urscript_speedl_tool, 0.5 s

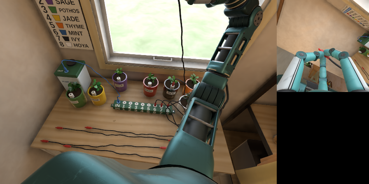R 97 90 431, -99 -9 5, -9 100 1, 2, tips 0 -5 145, 9 5 150, -11 6 150. Base. Head 41 52. Camera 764, 0 78 62, 100 0 0

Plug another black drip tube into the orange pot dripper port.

speedl(in_tool([-0.023, -0.226, 0.002, 0.37, 0.03, 0.00]), a=5)
rq_move(216)
set_thumb([0.000, 0.000, 0.000])
set_index([0.000, 0.000, 0.000])
set_middle([0.000, 0.000, 0.000])
set_base([0.000, 0.000, 0.000])
set_head([0.00, 0.00])
